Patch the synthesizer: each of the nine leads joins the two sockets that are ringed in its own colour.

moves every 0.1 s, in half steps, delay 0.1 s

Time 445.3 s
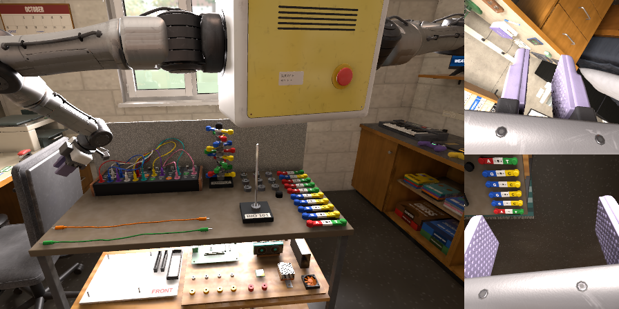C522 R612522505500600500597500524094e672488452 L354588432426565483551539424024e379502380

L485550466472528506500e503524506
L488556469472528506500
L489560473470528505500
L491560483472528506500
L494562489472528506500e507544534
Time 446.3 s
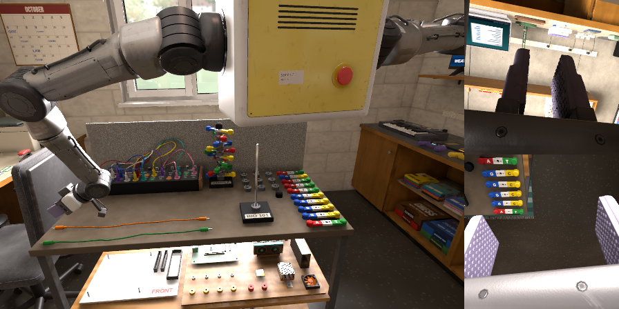C522 R612522505500600500597500524094e672488452 L350620422413550494507500400024e382520393

hold
hold
L500500500
L501504499
L500526500
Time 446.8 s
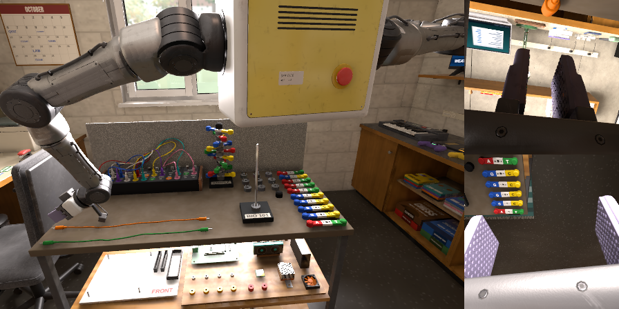C522 R612522505500600500597500524094e672488452 L350623421413550494507500400024e383524394

L499548504
L500552506
L503542503
L500524500
hold
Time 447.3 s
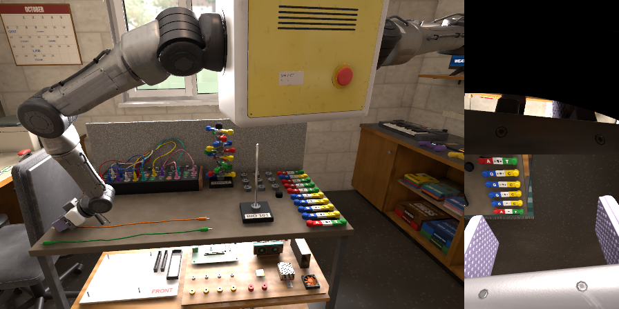C522 R612522505500600500597500524094e672488452 L349633422413550494507500400024e387532398

L500504500
L500504500500500500476
hold
hold
hold
hold
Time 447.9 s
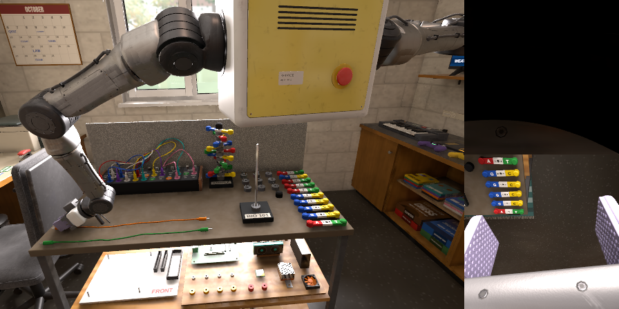C522 R612522505500600500597500524094e672488452 L350633422413549494507500400011e387532399

hold
hold
hold
L504474498503498497500
L508442500507494496500
L510420504515486495500
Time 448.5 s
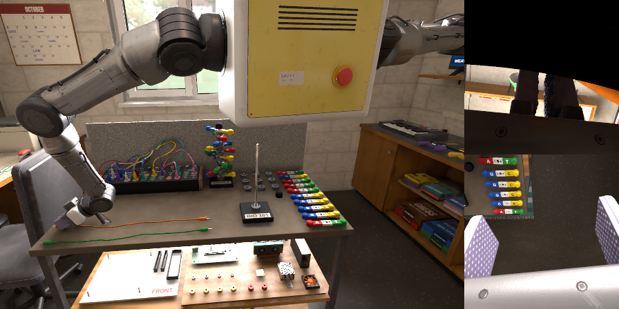C522 R612522505500600500597500524094e672488452 L351630422414550494508501400010e387531398

L512420508522478494500
L517424514527474492500
L520428519528472491500
L525432523528472491500
L529436527528472491500
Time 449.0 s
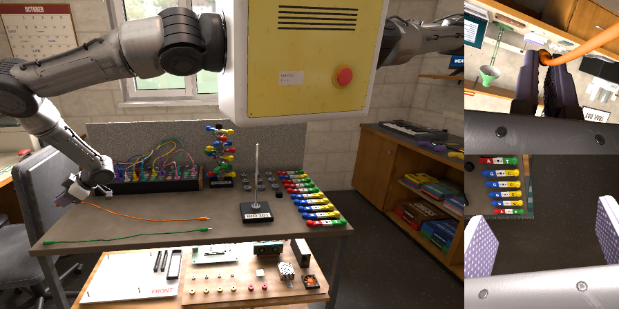C522 R612522505500600500597500524094e672488452 L355608426420559488531522408010e381514385

L534444534528472491500
L537450540527472492500
L541456544527474492500
L544462547528474491500e497486511
L544470550528474491500
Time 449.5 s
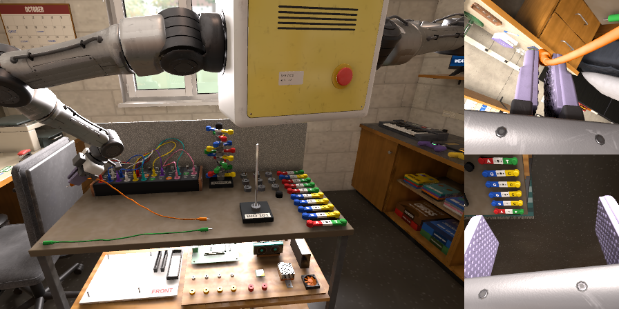C522 R612522505500600500597500524094e672488452 L364596434428568485552538424010e380510383

L544474553528472491500
L547478552527472489500
L545478551527474489500
L545480551528474491500
L545480551528474491500
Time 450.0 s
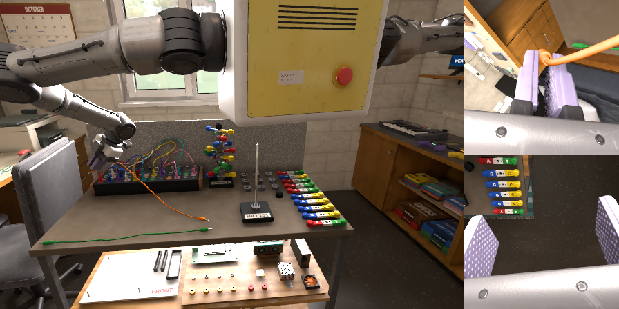C522 R612522505500600500597500524094e672488452 L376590448438578487572548450010e380509389

L547480550528472491500
L547478550527472492500
L547478550527474492500
L545480551528474491500
L544480550527474489500e502498530
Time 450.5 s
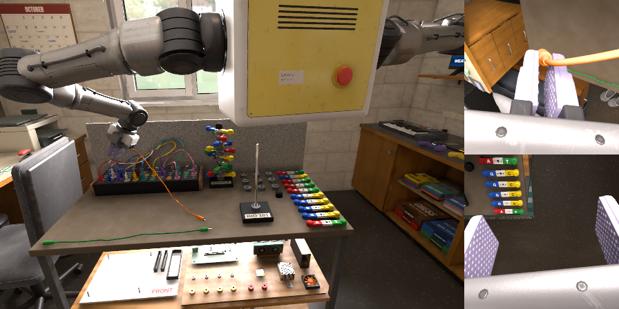C522 R612522505500600500597500524094e672488452 L389584460447585493584551482010e381511396

L545480548527474489500
L547480550528474491500
L548482548528472491500
L547482547528472491500
L545480548528474491500
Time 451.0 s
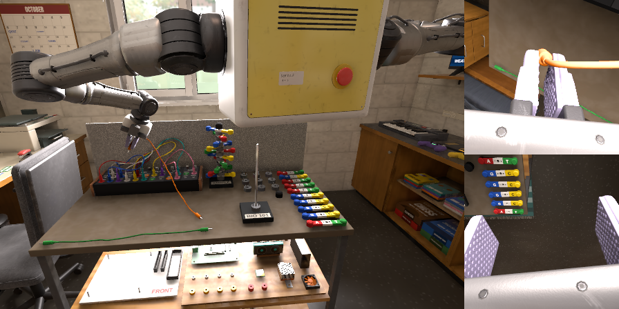C522 R612522505500600500597500524094e672488452 L401579473456590503589543515010e382512403

L545480548528474491500
L548484548528474491500
L547494547528474491500
L545508545528474491500
L536534534528472491500
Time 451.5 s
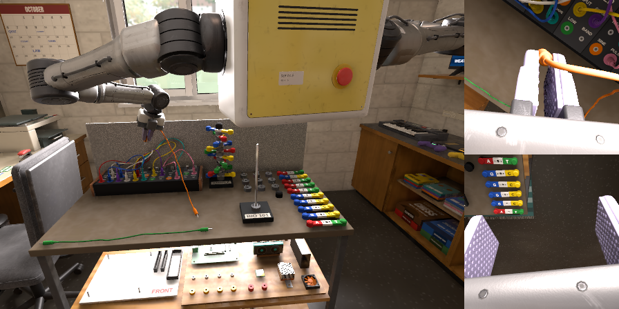C522 R612522505500600500597500524094e672488452 L413576485462591516585528545010e384515411

L523556522528472491500
L510570507528474491500e508532494
L501574499528474491500e507532487
L498584496524478492500e510538487
L497594497520482494500e514544494
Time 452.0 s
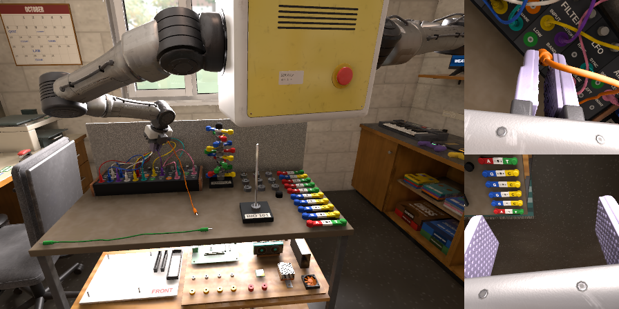C522 R612522505500600500597500524094e672488452 L417591489464589529572507569010e387524413

L487594502511490497500
L473586511
L452562521
L441538527
L446520526
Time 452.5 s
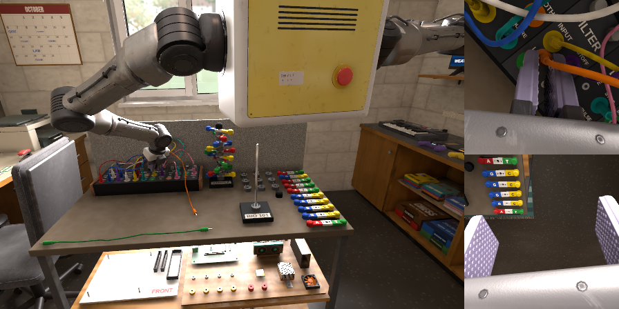C522 R612522505500600500597500524094e672488452 L410612492464587532568501573010e391533413

L460512520
L479506510
hold
hold
hold
